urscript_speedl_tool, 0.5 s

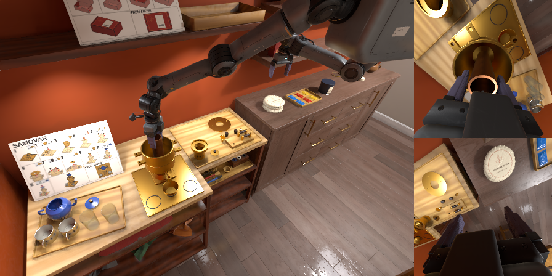R 445 560 1201, 0 100 0, 96 0 28, 94. L -223 695 740, 0 100 0, -26 0 -97, 63. Base. Camera 1732, 2 67 74, 100 -3 0

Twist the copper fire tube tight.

speedl(in_tool([0.000, 0.000, 0.000, 0.00, 0.00, 0.00]), a=5) # right
rq_move(0) # right
speedl(in_tool([0.000, 0.000, -0.001, 0.00, 0.01, -1.78]), a=5) # left
rq_move(85) # left
set_base([0.000, 0.000, 0.000])
